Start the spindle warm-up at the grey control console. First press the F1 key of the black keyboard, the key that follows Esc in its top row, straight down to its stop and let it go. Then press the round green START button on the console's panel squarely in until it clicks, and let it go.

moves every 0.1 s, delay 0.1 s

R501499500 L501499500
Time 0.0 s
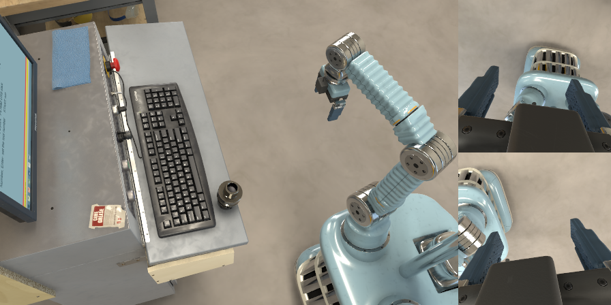C563 R576761423500600500473500596094e624726364 L556751242500600500473500596094e626731243

Re504500504
Re511501510
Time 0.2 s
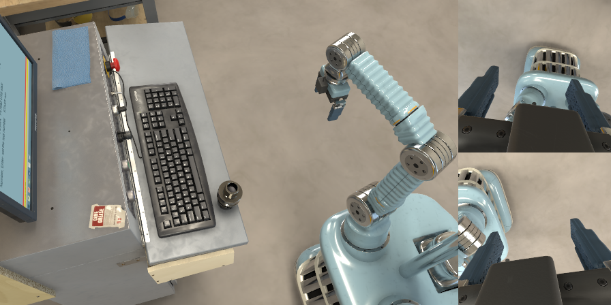C563 R576761423500600500473500596094e625726365 L556751242501600500473500596094e626731243

Re516502515 L501498500
Re516503517
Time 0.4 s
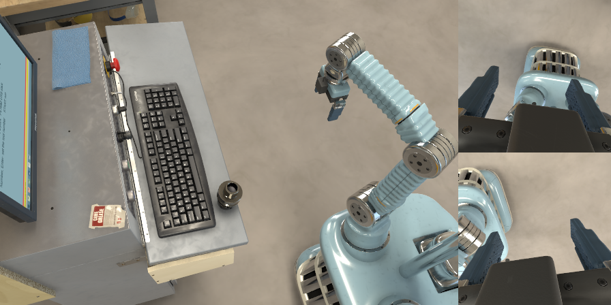C563 R576762423500600500473500596094e626726366 L556751242501600500473500596094e626731243

Re515504517
Re514505518
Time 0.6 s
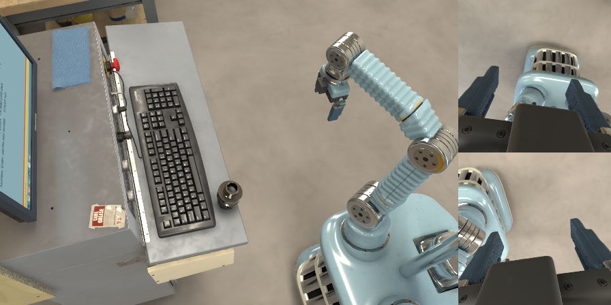C563 R576762423500600500473500596094e631727371 L556751242501600500473500596094e626731243

Re514505518
Re513505519
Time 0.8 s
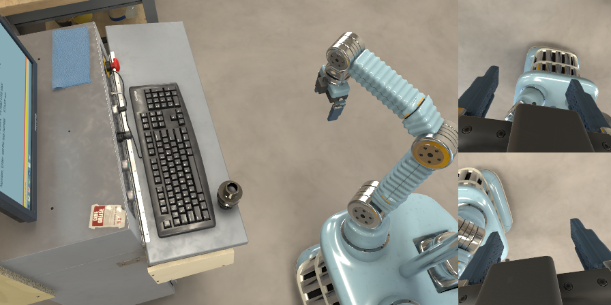C563 R576762423500600500473500596094e634729375 L556751242501600500473500596094e626731243

R497498498500500501460e510504517
R484498489498502503460e502502512
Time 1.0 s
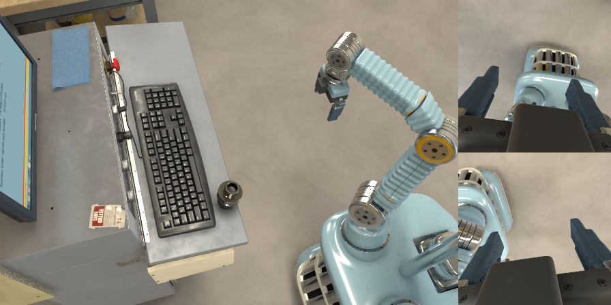C563 R576762423500600500473500596094e635729377 L556751242501600500473500596094e626731243

R469497479497504506460
R456496472496505508460
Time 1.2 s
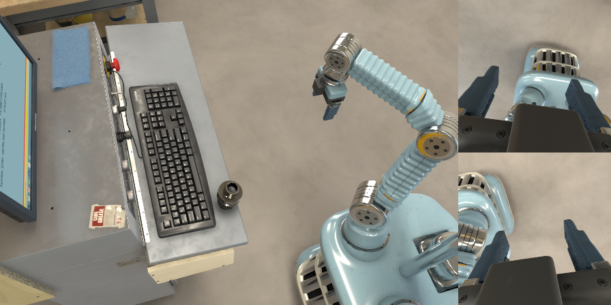C563 R569761419496600498476501597063e635729380 L556751242501600500473500596094e626731243

R450494469495506509460
R448492468494506510473
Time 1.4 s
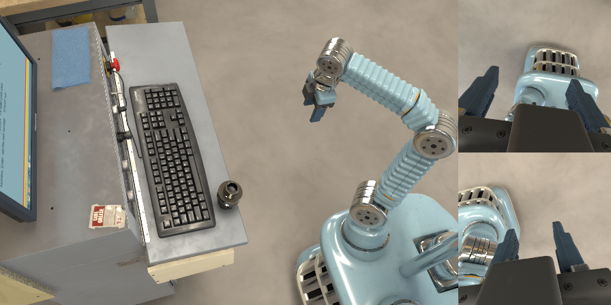C563 R559760413490599495480503598034e632729381 L556751242501600500473500596094e626731243

R447491468494506510500
R447491468494506510500
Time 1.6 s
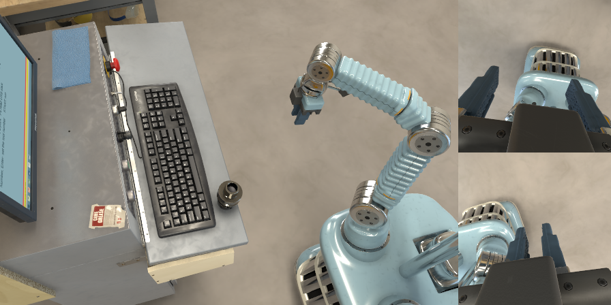C563 R549759407484598492484505598022e628729383 L556751242500600500473500596094e626731243

R446490468494506510500
R447489469495506510500
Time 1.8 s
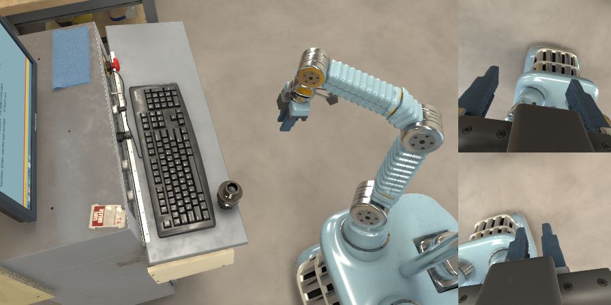C563 R538757400477597489487508599022e623729385 L556751242500600500473500596094e626731243

R447488468495506510500
R447488467495506511500
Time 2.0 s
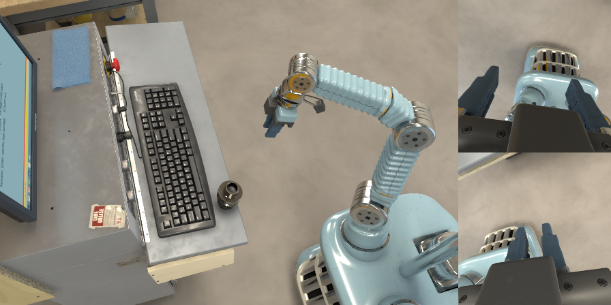C563 R527755394471595487491511599022e617729387 L556751242500600500473500596094e626731243

R448488466494506511500
R449487466494506510500
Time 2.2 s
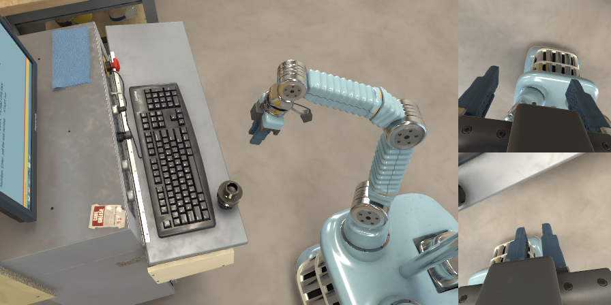C563 R517753387464592485494514599022e612729388 L556751242500600500473500596094e626731243

R450487465495505510500
R451487464495505510500
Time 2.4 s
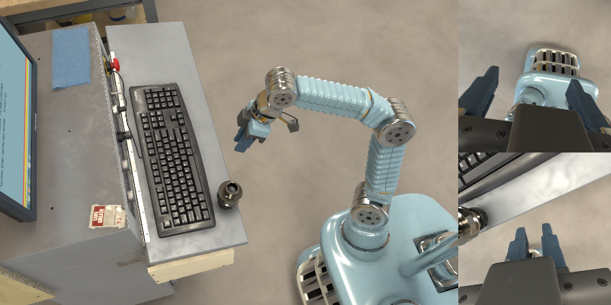C563 R506751380458589483497517598022e605731390 L556751242500600500473500596094e626731243

R452487461495506510500
R453487460495506510500
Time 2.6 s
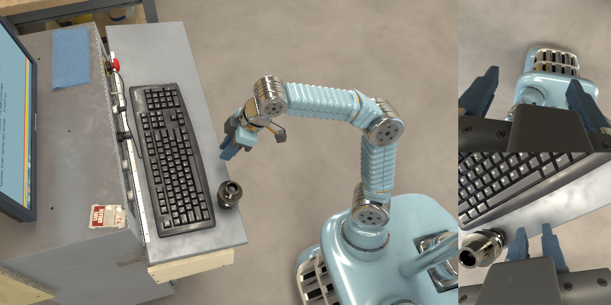C563 R497749372452586482500520598022e597732391 L556751242500600500473500596094e626731243

R455487458495505510500
R457488457495505510500
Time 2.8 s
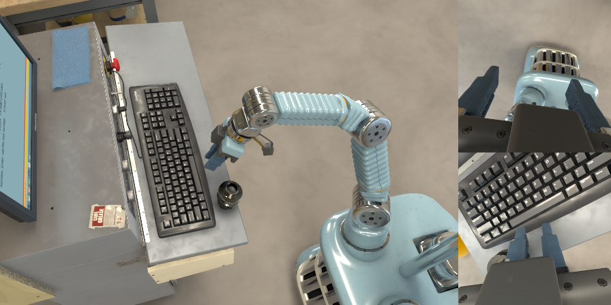C563 R487747364446582481502524597022e589734390 L556751242500600500473500596094e626731243

R459488455495506510500
R462490453495506509500
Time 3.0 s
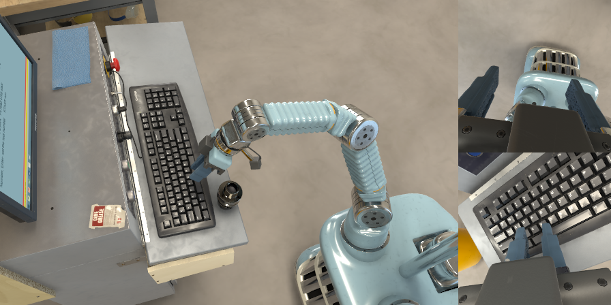C563 R481745357442579481504526596022e585736389 L556751242500600500473500596094e626731243

R465490453495505509500
R471493458496504508500
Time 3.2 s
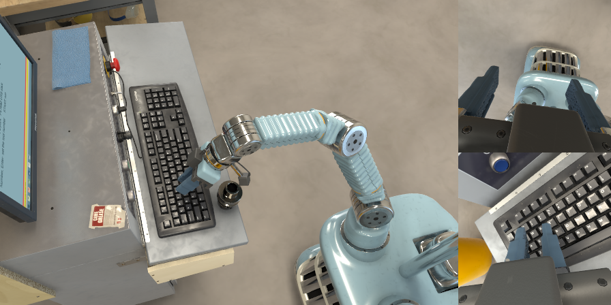C563 R474744348437575481506530595022e578738385 L556751242500600500473500596094e626731243

R479494468497503507500
R489496482
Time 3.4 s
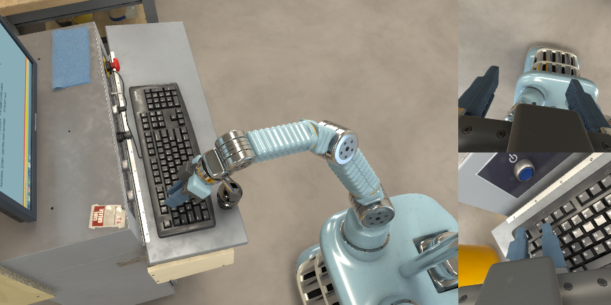C563 R468743339433571480507533594022e572740380 L556751242500600500473500596094e626731243

R497497495500501502500
hold
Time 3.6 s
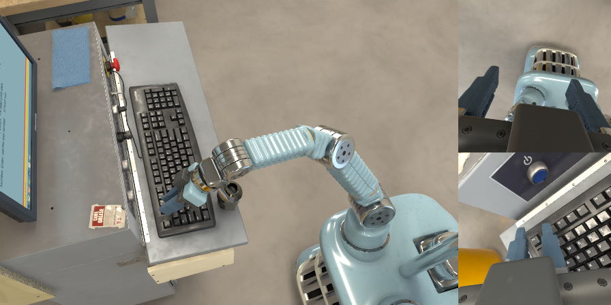C563 R466742336431570480507534594022e570741377 L556751242501600500473500596094e626731243

R501498501
hold
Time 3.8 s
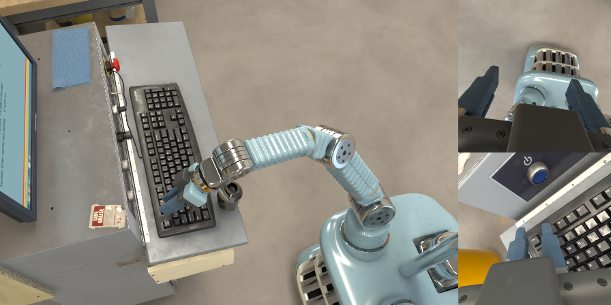C563 R466742337431570481508533594022e570740377 L556751242501600500473500596094e626731243

R495506500
R488517499
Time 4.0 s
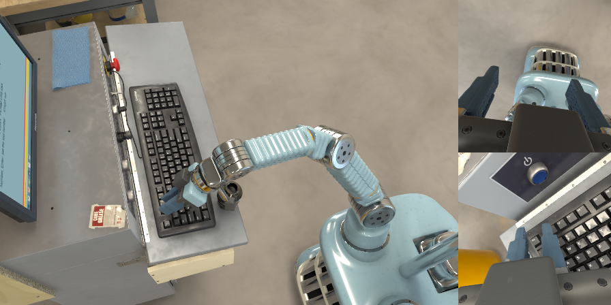C563 R466742337431569481508533594022e570740377 L556751242501600500473500596094e626731243

R486523498
R492519498
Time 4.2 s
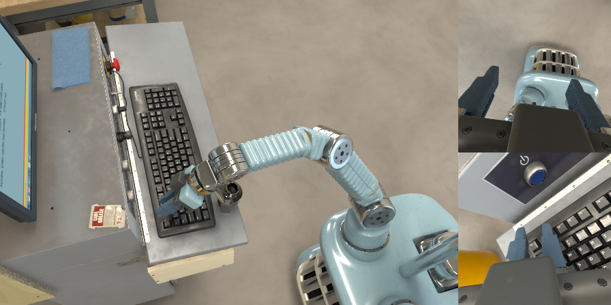C563 R462748336431570481508533594022e569742377 L556751242501600500473500596094e626731243

R497514499
R499511500
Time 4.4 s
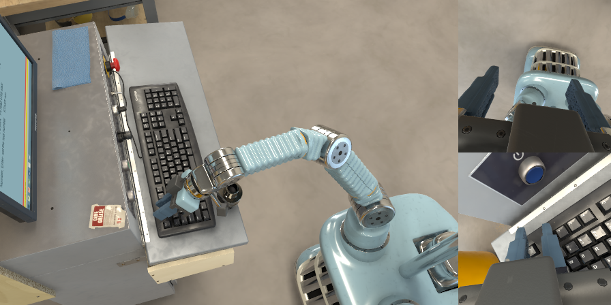C563 R461751336431569481508533594022e569742378 L556751242501600500473500596094e626731243

R500508500
hold
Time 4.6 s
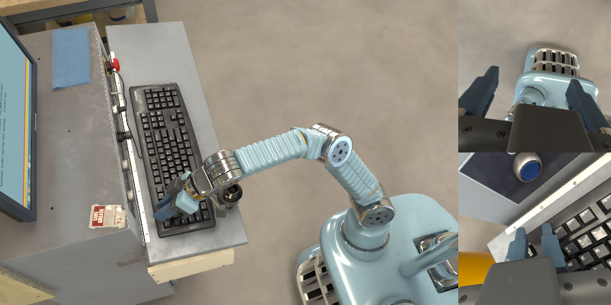C563 R461753336430569481508533594021e569742379 L556751242501600500473500596094e626731243

hold
R501500499
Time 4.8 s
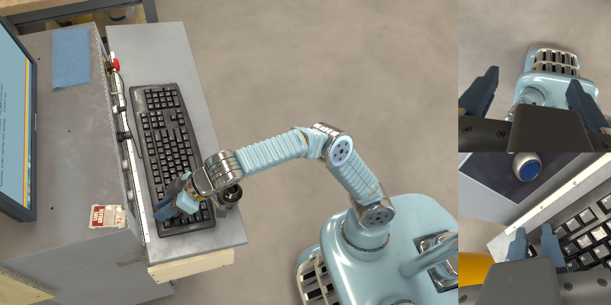C563 R461753336430569481507533594021e570741379 L556751242501600500473500596094e626731243

R502492500
R503483503
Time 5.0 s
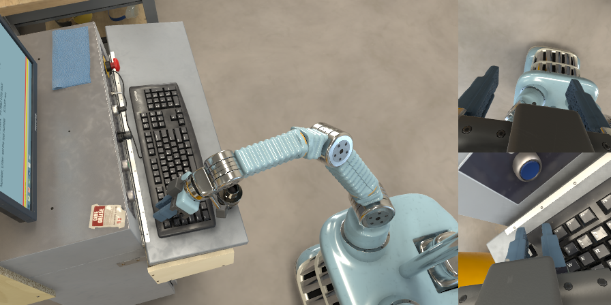C563 R461752336430569481508533594021e569742379 L556751242501600500473500596094e626731243

R497475514500499503500
R489474528500499506500
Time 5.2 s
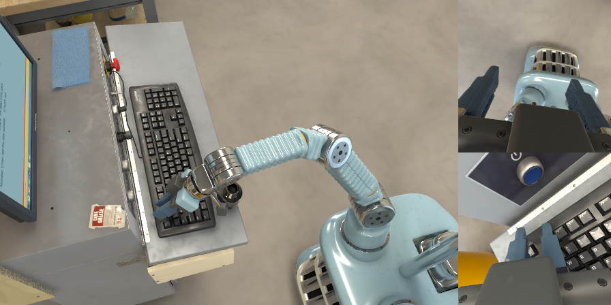C563 R461749337430569481507533594022e569742378 L556751242501600500473500596094e626731243

R485481540500498508500
R485488544501498508500
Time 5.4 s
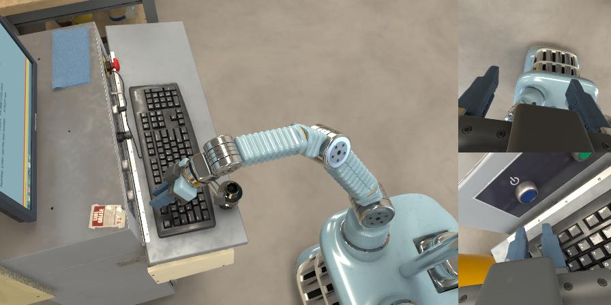C563 R458744345427565480504534594022e568743380 L556751242501600500473500596094e626731243

R486495546501498510500e506503525
R486500545501498510500e508504527
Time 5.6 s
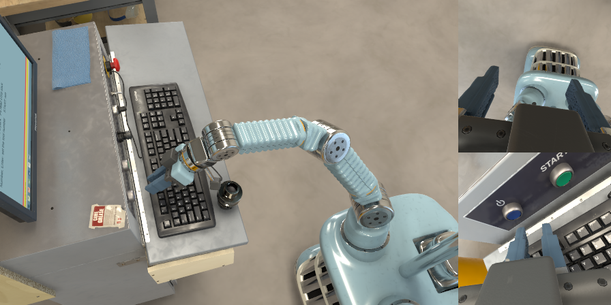C563 R455743352424562479501533594022e568743382 L556751242501600500473500596094e626731243

R486504543501497511500
R484506537501497510500
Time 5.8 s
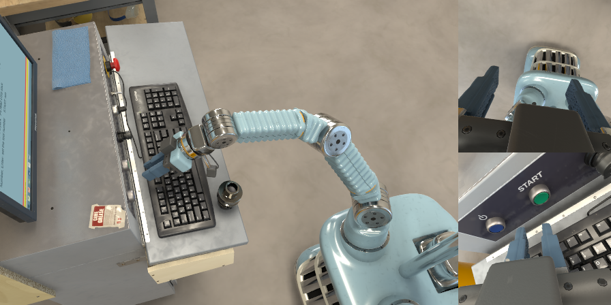C563 R451744363419555478496532595022e571744390 L556751242501600500473500596094e626731243

R484504521501498507500
R485500505
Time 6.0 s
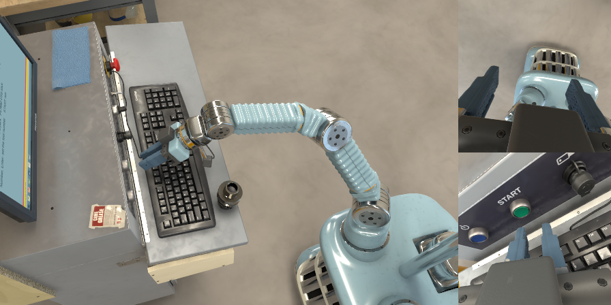C563 R449745369417551477493531595022e571744392 L556751242501600500473500596094e626731243

R487498496
R489498496
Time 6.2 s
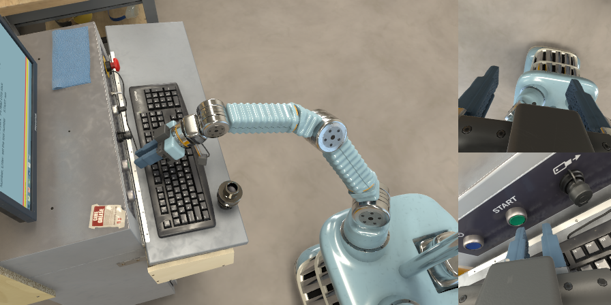C563 R446745369417550477492531595022e569746392 L556751242501600500473500596094e626731243

R490498497
R491498497
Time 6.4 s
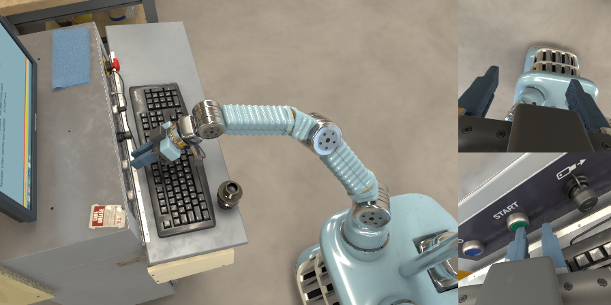C563 R443745368417550477492531595022e566748391 L556751242501600500473500596094e626731243

hold
hold
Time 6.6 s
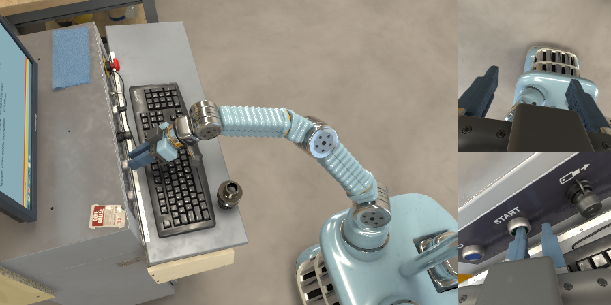C563 R442745368417550477492531595021e563750389 L556751243500600500473500596094e626731243

hold
R511499503
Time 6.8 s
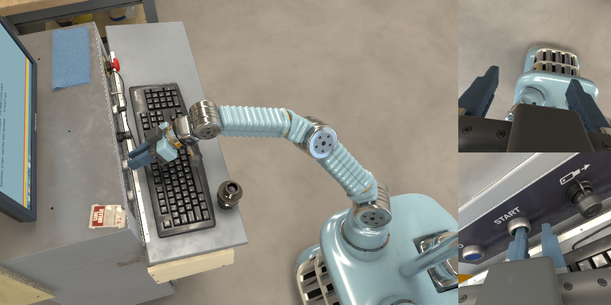C563 R442745368417550477492531595021e563750389 L556751242500600500473500596094e626731243

R523498506500501500540
R535493509500501500540
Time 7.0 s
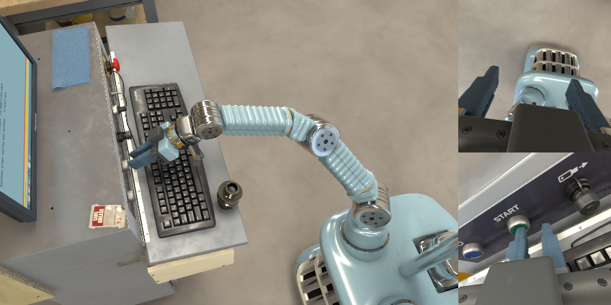C563 R446745369416550477493531595027e568746392 L556751242501600500473500596094e626731243

R540485509500500500540
R542477510500500500540
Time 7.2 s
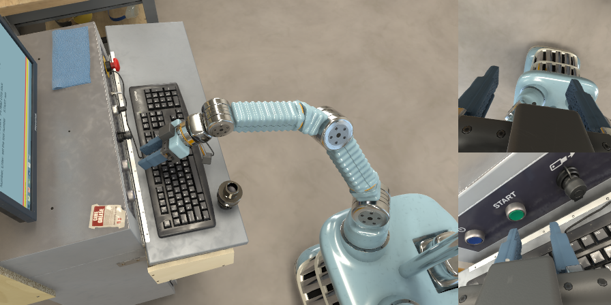C563 R451744370416550477493531595048e572744393 L556751242501600500473500596094e626731243

R540472510500500500539
R536472509
